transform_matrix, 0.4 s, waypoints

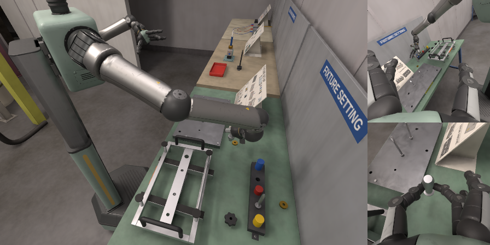R 552 -530 147, 42 62 -66, 83 -56 0, 14, tips 0 -17 144, 23 78 145, 0 15 146, -23 77 145. L 441 88 429, -23 -96 -14, -87 27 -42, 126, tips 0 76 145, 23 -103 129, 0 -74 147, -23 -103 129. Base. Camera -30 -919 772, 43 62 -66, 81 -59 -2
right matrix: 0.371 0.828 0.421 0.552 0.546 -0.561 0.622 -0.530 0.751 -0.001 -0.660 0.147; gripper: 0.014; thumb: 0.000 -0.017 0.144; index: 0.023 0.078 0.145; middle: 0.000 0.015 0.146; ring: -0.023 0.077 0.145
left matrix: -0.442 -0.868 -0.228 0.441 -0.025 0.266 -0.964 0.088 0.897 -0.420 -0.140 0.429; gripper: 0.126; thumb: 0.000 0.076 0.145; index: 0.023 -0.103 0.129; middle: 0.000 -0.074 0.147; ring: -0.023 -0.103 0.129
base: 0.000 0.000 0.000

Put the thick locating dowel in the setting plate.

right matrix: 0.361 0.833 0.419 0.628 0.548 -0.553 0.627 -0.450 0.754 0.003 -0.657 0.224; gripper: 0.001; thumb: 0.000 0.006 0.132; middle: 0.000 -0.021 0.124
left matrix: -0.443 -0.867 -0.227 0.441 -0.025 0.265 -0.964 0.088 0.896 -0.421 -0.139 0.429; index: 0.023 -0.102 0.129; ring: -0.023 -0.102 0.129
